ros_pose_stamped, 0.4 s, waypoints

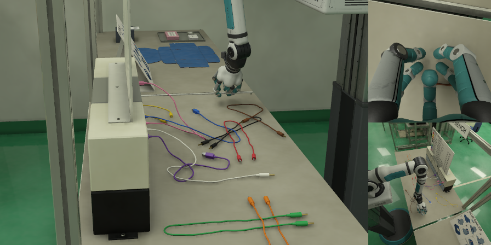R 413 -152 44, 10 -56 -82, -69 56 -46, 28, tips 0 -25 147, 23 -7 147, 11 16 146, 13 -17 93, -19 -6 147. Base. Camera 843 1965 716, -12 -93 -35, -99 12 0
pose: {position: {x: 0.4128, y: -0.1522, z: 0.0441}, orientation: {x: 0.371, y: -0.880, z: 0.290, w: 0.066}}
gripper: {position: 0.0277}
thumb: {thumb_x: 0.0000, thumb_y: -0.0247, thumb_z: 0.1467}
index: {index_x: 0.0229, index_y: -0.0073, index_z: 0.1466}
middle: {middle_x: 0.0114, middle_y: 0.0159, middle_z: 0.1463}
ring: {ring_x: 0.0127, ring_y: -0.0171, ring_z: 0.0934}
little: {little_x: -0.0193, little_y: -0.0060, little_z: 0.1469}
base: {forward: 0.0000, left: 0.0000, turn_left: 0.000}

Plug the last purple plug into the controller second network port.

pose: {position: {x: 0.4035, y: -0.0307, z: 0.0807}, orientation: {x: 0.149, y: -0.938, z: 0.290, w: 0.117}}
gripper: {position: 0.0279}
index: {index_x: 0.0230, index_y: -0.0073, index_z: 0.1465}
middle: {middle_x: 0.0118, middle_y: 0.0159, middle_z: 0.1460}
ring: {ring_x: 0.0125, ring_y: -0.0173, ring_z: 0.0937}
little: {little_x: -0.0191, little_y: -0.0062, little_z: 0.1467}
